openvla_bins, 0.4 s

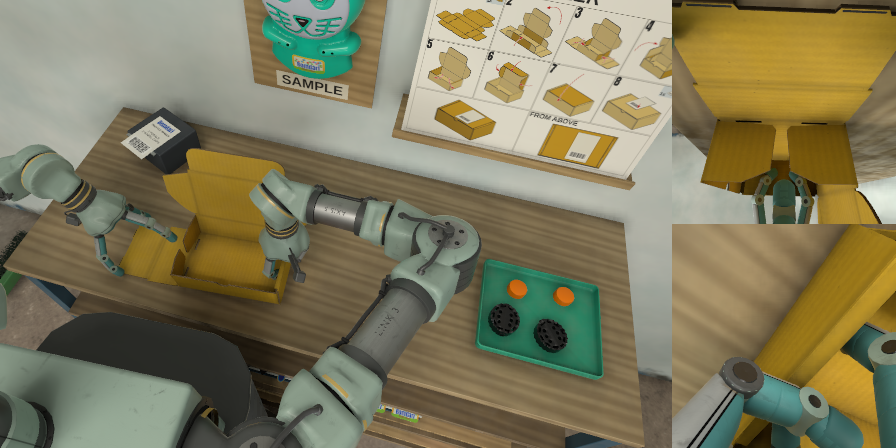R -100 85 952, -3 54 84, -99 -14 6, 35, tips 0 31 91, 17 14 148, -19 13 146. L -397 39 964, 49 55 68, -31 -62 73, 142, tips 0 88 143, 74 -29 143, -62 -36 147. Base. Camera 884, 4 -54 -84

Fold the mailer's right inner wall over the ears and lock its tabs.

127 128 128 128 128 128 35 128 128 128 128 128 128 128 128 128 132 118 112 124 153 112 255 128 123 130 108 122 141 120 124 124 128 128 128
